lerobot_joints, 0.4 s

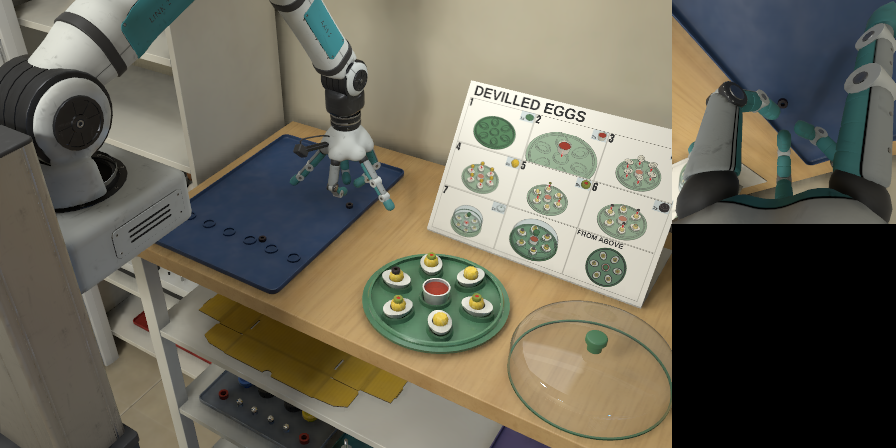R joints 5 59 88 0 33 -10, 638 -48 48, 0 0 -100, 100 8 0, 26, tips 0 -21 133, 108 -35 133, 12 17 133, -12 17 132, -113 -37 129. Torso joints 863. Base. Camera -402 -757 867, 66 47 -58, 56 -83 -4
{"j1.pos": 4.8, "j2.pos": 59.2, "j3.pos": 87.6, "j4.pos": -0.1, "j5.pos": 33.1, "j6.pos": -9.5, "grip.pos": 16, "thumb_x.pos": 0.0, "thumb_y.pos": -20.9, "thumb_z.pos": 132.7, "index_x.pos": 108.4, "index_y.pos": -35.2, "index_z.pos": 133.3, "middle_x.pos": 12.2, "middle_y.pos": 17.0, "middle_z.pos": 132.6, "ring_x.pos": -12.2, "ring_y.pos": 17.0, "ring_z.pos": 132.4, "little_x.pos": -112.7, "little_y.pos": -36.6, "little_z.pos": 129.3, "t1.pos": 863.2, "forward.pos": 0.0, "left.pos": 0.0, "turn_left.pos": 0.0}

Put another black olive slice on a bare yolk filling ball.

{"j1.pos": 5.0, "j2.pos": 60.0, "j3.pos": 87.1, "j4.pos": -0.1, "j5.pos": 32.8, "j6.pos": -9.7, "grip.pos": 16, "thumb_x.pos": 0.0, "thumb_y.pos": -20.9, "thumb_z.pos": 132.7, "index_x.pos": 111.5, "index_y.pos": -36.5, "index_z.pos": 130.2, "middle_x.pos": 12.1, "middle_y.pos": 16.5, "middle_z.pos": 132.6, "ring_x.pos": -12.3, "ring_y.pos": 17.0, "ring_z.pos": 132.3, "little_x.pos": -112.1, "little_y.pos": -36.7, "little_z.pos": 129.0, "t1.pos": 863.0, "forward.pos": 0.0, "left.pos": 0.0, "turn_left.pos": 0.0}
